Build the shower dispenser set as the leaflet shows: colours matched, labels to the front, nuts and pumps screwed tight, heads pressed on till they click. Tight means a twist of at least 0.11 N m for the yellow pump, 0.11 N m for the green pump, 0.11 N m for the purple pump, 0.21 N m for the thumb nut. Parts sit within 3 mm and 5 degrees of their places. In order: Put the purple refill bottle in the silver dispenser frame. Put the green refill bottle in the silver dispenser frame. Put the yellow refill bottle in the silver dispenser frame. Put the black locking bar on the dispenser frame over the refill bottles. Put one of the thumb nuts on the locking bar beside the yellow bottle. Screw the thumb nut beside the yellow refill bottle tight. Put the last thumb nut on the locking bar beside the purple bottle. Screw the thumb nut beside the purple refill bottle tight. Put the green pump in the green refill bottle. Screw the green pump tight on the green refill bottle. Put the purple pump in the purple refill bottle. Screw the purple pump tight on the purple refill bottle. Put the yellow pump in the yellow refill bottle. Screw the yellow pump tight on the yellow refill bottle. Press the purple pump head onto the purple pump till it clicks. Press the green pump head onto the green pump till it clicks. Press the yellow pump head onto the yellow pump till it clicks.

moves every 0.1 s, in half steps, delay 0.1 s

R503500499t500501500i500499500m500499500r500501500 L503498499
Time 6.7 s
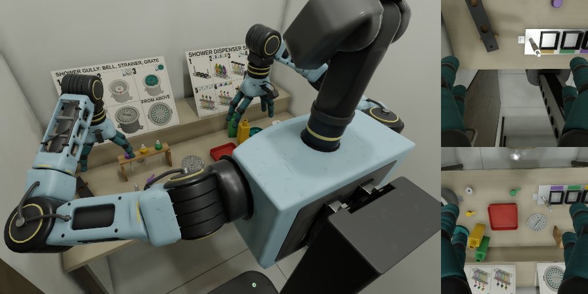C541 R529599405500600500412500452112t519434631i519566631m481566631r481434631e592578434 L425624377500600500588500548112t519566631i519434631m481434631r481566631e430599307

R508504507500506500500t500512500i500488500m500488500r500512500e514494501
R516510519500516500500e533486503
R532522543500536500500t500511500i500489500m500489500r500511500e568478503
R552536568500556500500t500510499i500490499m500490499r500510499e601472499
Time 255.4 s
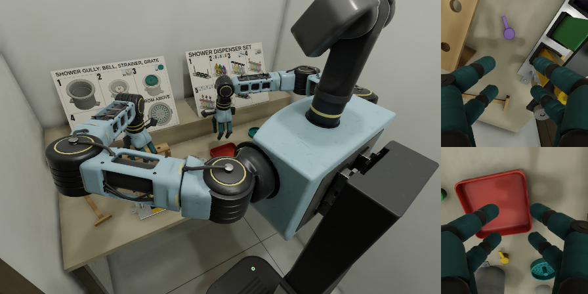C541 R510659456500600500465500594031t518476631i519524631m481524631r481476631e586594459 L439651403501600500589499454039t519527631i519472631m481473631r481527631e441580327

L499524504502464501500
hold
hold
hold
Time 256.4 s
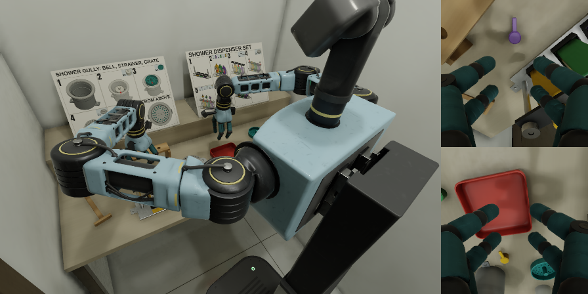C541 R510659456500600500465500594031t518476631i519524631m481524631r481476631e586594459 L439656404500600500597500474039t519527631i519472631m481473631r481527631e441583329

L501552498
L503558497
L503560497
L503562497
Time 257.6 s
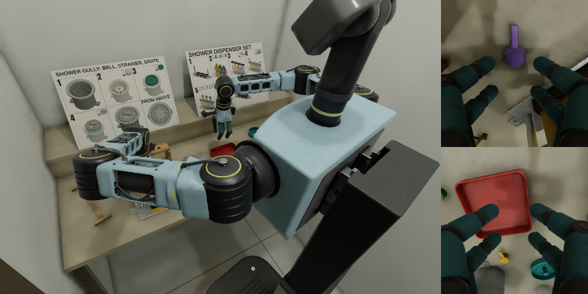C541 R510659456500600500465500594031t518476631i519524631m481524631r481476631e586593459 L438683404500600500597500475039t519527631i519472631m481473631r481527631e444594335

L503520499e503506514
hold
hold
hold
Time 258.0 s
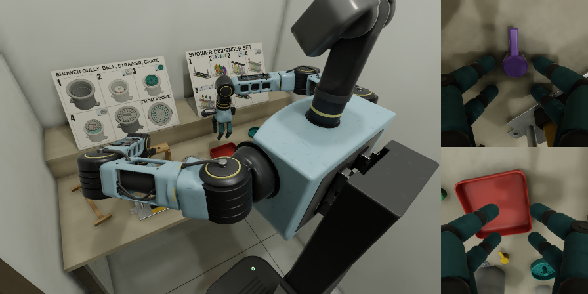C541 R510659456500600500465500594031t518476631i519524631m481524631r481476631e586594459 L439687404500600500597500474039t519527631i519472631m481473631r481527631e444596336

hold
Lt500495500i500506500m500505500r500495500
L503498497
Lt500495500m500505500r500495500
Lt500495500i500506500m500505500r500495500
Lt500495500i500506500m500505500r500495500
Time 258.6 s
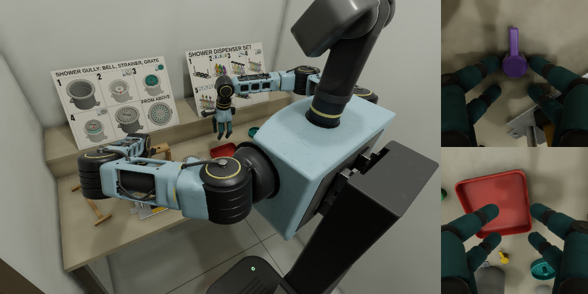C541 R510659456500600500465500594031t518476631i519524631m481524631r481476631e586594459 L439687404500600500597500475029t519523631i519477631m481477631r481523631e444596336

Lt500495500i500506500m500505500r500495500
Lt500495500i500506500m500505500r500495500
Lt500501500i500501500m500505500r500495500
L503500499t500501500m500505500r500495500
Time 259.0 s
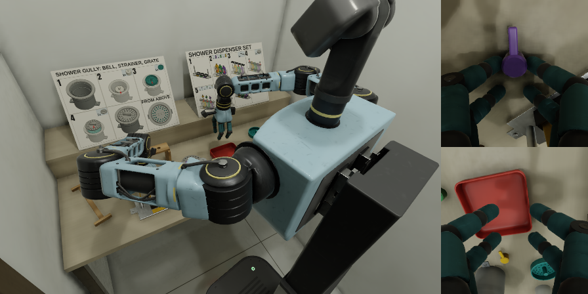C541 R510659456500600500465500594031t518476631i519524631m481524631r481476631e586594459 L439687404500600500597500475021t519518631i519481632m481482631r481518631e444596336

Lm500505500r500495500
Lm500505500r500495500
Lt500496499i500507498m500504499r500497499
Lt500492498i500512496m500507497r500493497
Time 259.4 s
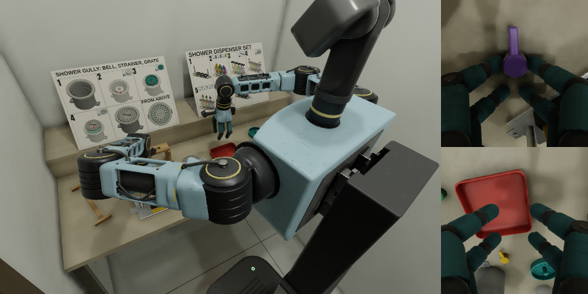C541 R510659456500600500465500594031t518476631i519524631m481524631r481476631e586594459 L439687404500600500597500475022t519519632i519481632m481488631r481512631e444596336

L503498499t500490496i500516494m500510494r500490495
L501490498
L500478500t500490497i500515495m500507497r500493497
L500458500
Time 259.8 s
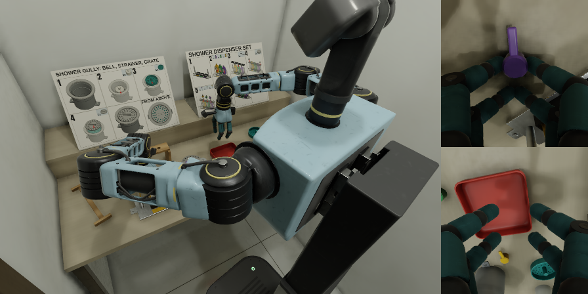C541 R510659456500600500465500594031t518476631i519524631m481524631r481476631e586594459 L439687404500600500597500474017t519517630i519484631m481494628r481506628e444596336

L501440498
L501420498
L501406498
L502398501
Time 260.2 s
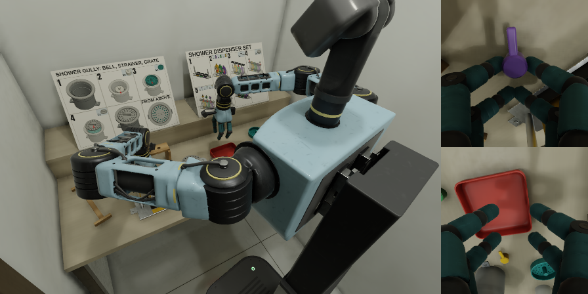C541 R510659456500600500465500594031t518476631i519524631m481524631r481476631e586594459 L439680404500600500597500475017t519517631i519483631m481494629r481506628e443592334

L503396499498500499500e493456491
L503404499
L503414499
L503434499
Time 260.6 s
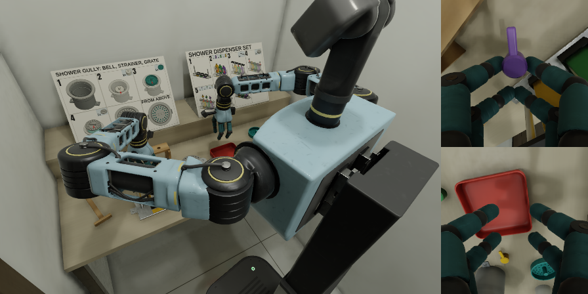C541 R510659456500600500465500594031t518476631i519524631m481524631r481476631e586594459 L439664404500600500597500474017t519517631i519483631m481494629r481506629e441586330

L503452499
L501472498
hold
hold
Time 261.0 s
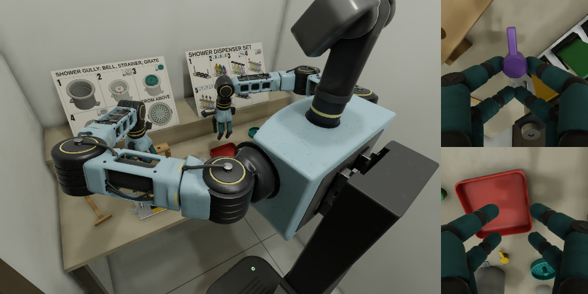C541 R510659456500600500465500594031t518476631i519524631m481524631r481476631e586594459 L439656404500600500597500474017t519517631i519483631m481494629r481506629e441582329

hold
hold
R512498507500498500500 L511492500500514500500
R522498515500494500500 L519486501500530500500
R536498527500490500500 L538472502500562500500
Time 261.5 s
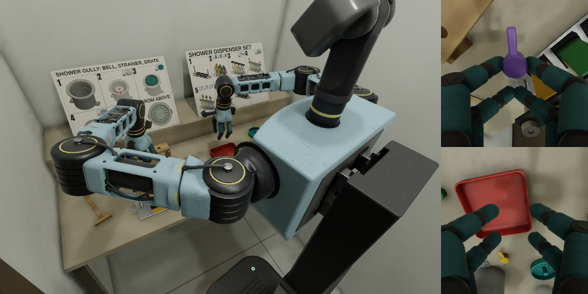C541 R510659456500600500465500594031t518476631i519524631m481524631r481476631e586594459 L439655404500600500596500473017t519517631i519483631m481494629r481506629e441582329

R546498536500486500500 L556460505500590500500e502484505
R546500536500486500500 L571450505500616500500e501478507
R539500531500488500500 L581444507500634500500e503474514
R527500519 L586444506501644498500e503480514
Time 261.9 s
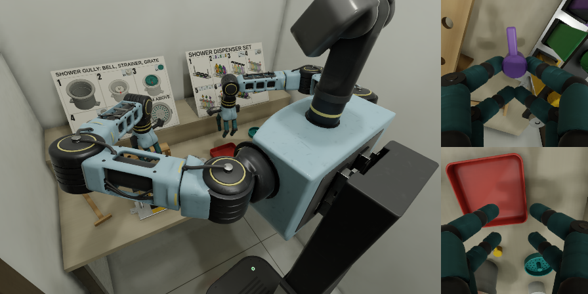C541 R516658461500600500459500591031t518476631i519524631m481524631r481476631e592593460 L446650405500600500578500438017t519516631i519483631m481494629r481506629e441580329

L588448507501648498500e504480517
L588460507498650499500e506482524
L590470508498650499500
L590480506498652499500
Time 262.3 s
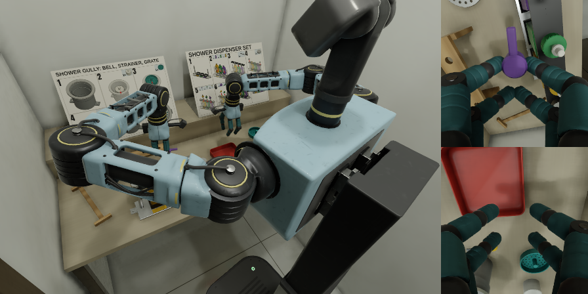C541 R519659463500600500456500590031t518476631i519524631m481524631r481476631e595593460 L459642406500600501512501401017t519516631i519483631m481494629r481506629e442577331

L588486507498648499500
L581496507501636498500e509500536
R501498498 L569502504501618498500
L553510502501588498500
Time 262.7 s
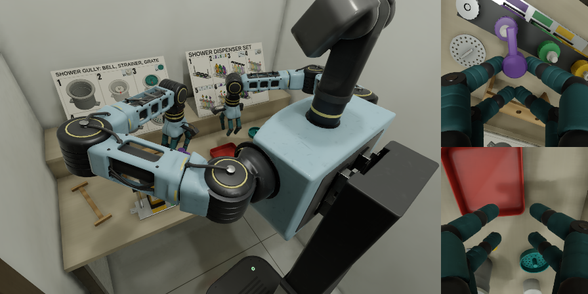C541 R519659464500600500456500590031t518476631i519524631m481524631r481476631e595593460 L472639407500600500438500421017t519516631i519483631m481494629r481506629e443576336

L534512501500560500500
L520510499
hold
hold
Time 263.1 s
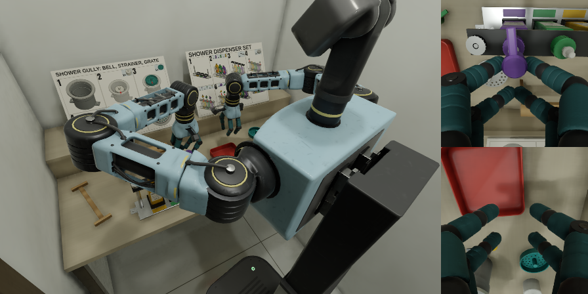C541 R519659464500600500456500590031t518476631i519524631m481524631r481476631e595593460 L479641407500600500412500452017t519516631i519483631m481494629r481506629e444577339

hold
hold
L501500498500502500500
L503502499500506500500
L503506499500512500500
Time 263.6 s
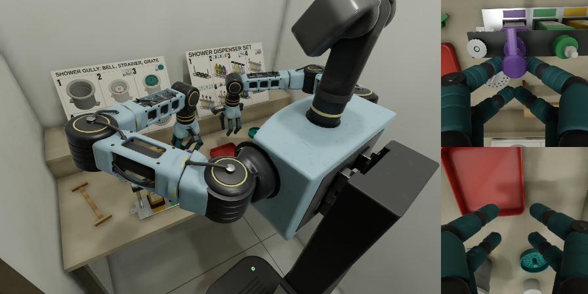C541 R519659464500600500456500590031t518476631i519524631m481524631r481476631e595593460 L479641407500600500411500454017t519516631i519483631m481494629r481506629e444577340

L503510499
L503512499
L501514498
L501514498
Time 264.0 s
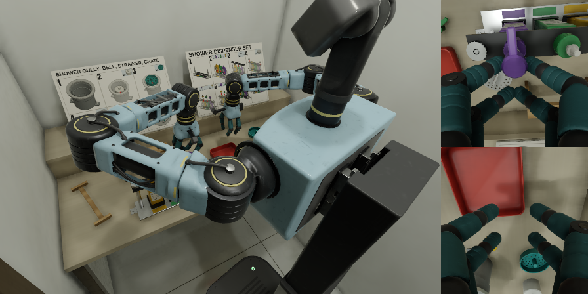C541 R519659464500600500456500590031t518476631i519524631m481524631r481476631e595593460 L479643407500600500409500458017t519516631i519483631m481494629r481506629e444578340

L501512498
hold
hold
hold
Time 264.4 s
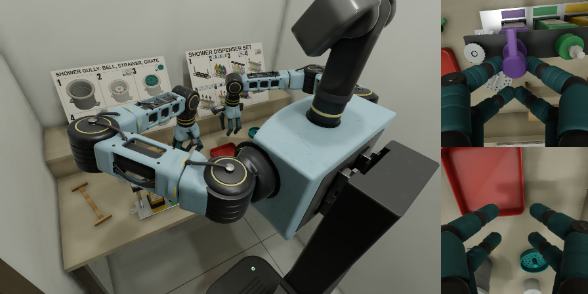C541 R519658464500600500456500590031t518476631i519524631m481524631r481476631e595593460 L479645408500600500409500459017t519516631i519483631m481494629r481506629e444578340

Lt500489496i500519492m500509495r500491495
L501502498t500482492i500529485m500519489r500481489
L501504498t500478489i500535480m500525484r500475484
Li500535479
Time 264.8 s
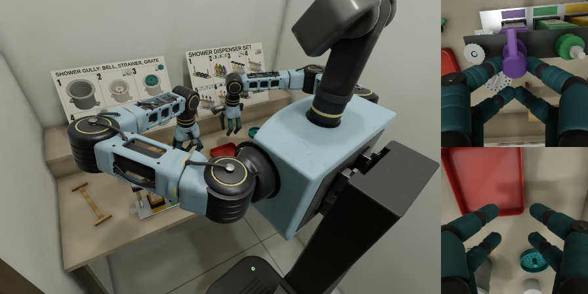C541 R519659464500600500456500590031t518476631i519524631m481524631r481476631e595593460 L479645408500600500409500459016t519516631i519484631m481495628r481506628e444579340

L501504496m500524484
L501508498r500476484
L501512498
L501514498
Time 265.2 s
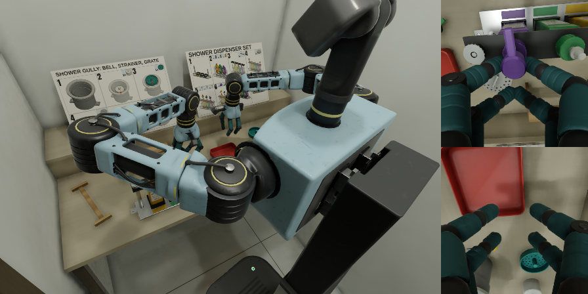C541 R519658464500600500456500590031t518476631i519524631m481524631r481476631e595593460 L479645407500600500409500459015t519515630i519484631m481495628r481505628e444579340

L501516498
L501518498
L501520498
hold
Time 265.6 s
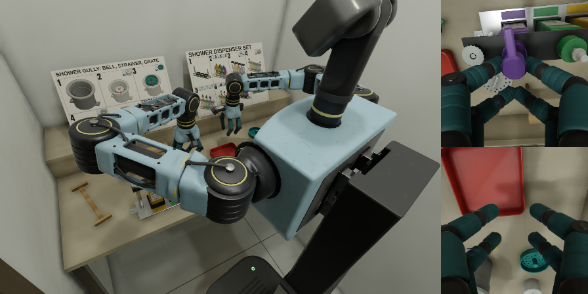C541 R519658464500600500456500590031t518476631i519524631m481524631r481476631e595593460 L479647407500600500409500459014t519515630i519484631m481495628r481505628e444579341

hold
L501512498
hold
hold
L501510498502510501500
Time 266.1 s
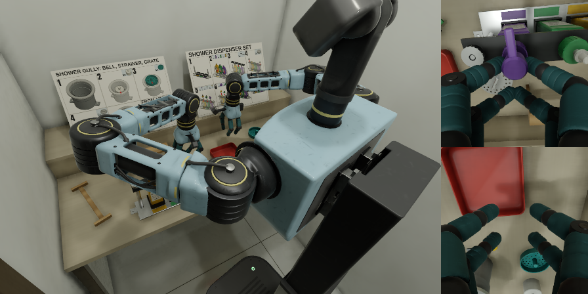C541 R519658464500600500456500590031t518476631i519524631m481524631r481476631e595593460 L479647407500600500409500459014t519516630i519485631m481495628r481505628e444580341

L503508499502516501500
L503508499502516501500
hold
hold
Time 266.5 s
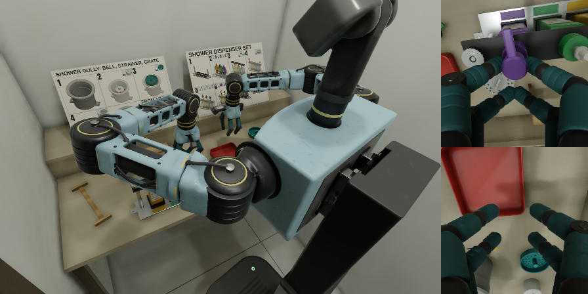C541 R519659464500600500456500590031t518476631i519524631m481524631r481476631e595593460 L480647408500600500407500464014t519515630i519485631m481495628r481505628e444580341

hold
L501508498
hold
L501508498500502500500
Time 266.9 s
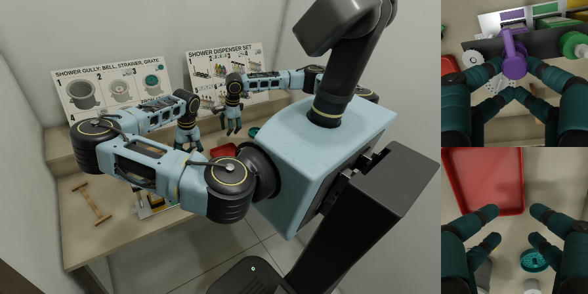C541 R519658464500600500456500590031t518476631i519524631m481524631r481476631e595593460 L480647408500600500406500466014t519515630i519485631m481495628r481505628e444580341

L501508498500506500500
L503508499500510500500
L503508499502510501500
hold
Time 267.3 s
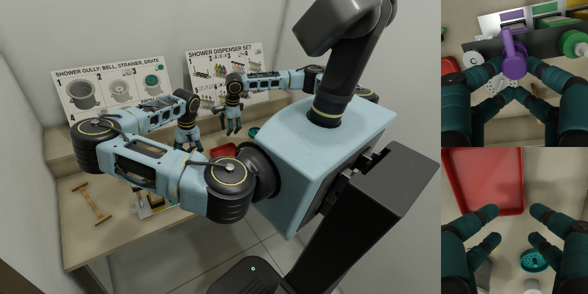C541 R519658464500600500456500590031t518476631i519524631m481524631r481476631e595593460 L480647408500600499405500469014t519515630i519485631m481495628r481505628e444580341

hold
hold
hold
R513500510 Lt500489496i500519492m500513493r500487493
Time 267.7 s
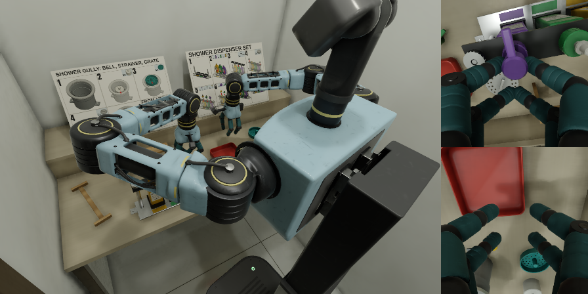C541 R519658464500600500456500590031t518476631i519524631m481524631r481476631e595593460 L480647408500600500404500471014t519515630i519485630m481495628r481505628e444580341

R531500525501500503500 L501506498t501500500i500501500m500499500r500499500
R563500553 Lt500502500i500498500m500498500r500502500
R592500577 L501502498t500504500i500496500m500496500r500504500
R612498592 L503490499t499509500i500492500m500487501r500513501
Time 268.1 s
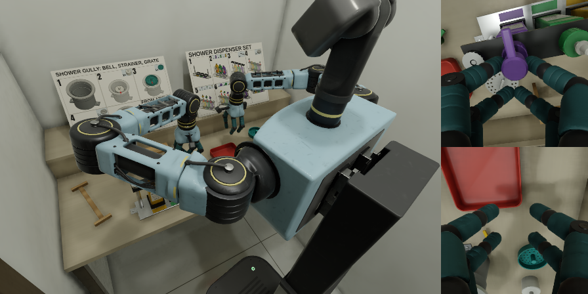C541 R523659467499600500456500590031t518476631i519524631m481524631r481476631e599593461 L480648408500600500404500471018t520517630i519483631m481493629r481507629e444580341

R618498594 L505472498502504501500t499511501i500491500m500485502r500515502e503482503
R599498580501502498500e568484492 L520450504502516501500t499505501i500494500m500486502r500513502
R575500560 L539438509500532500500t500500501r500509501
R544498535 L571446522500558500500m500495501r500505501
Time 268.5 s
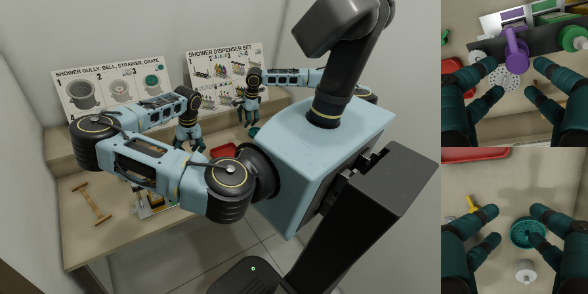C541 R541659482499600500457500590031t518476631i519524631m481524631r481476631e613592460 L481643408500600500403500475036t519527631i519475631m481479630r481521630e444578341

L600468531500582500500t500499500
L624498541500602500500
L637524544500614500500
L643546546500618500500m500499500r500501500
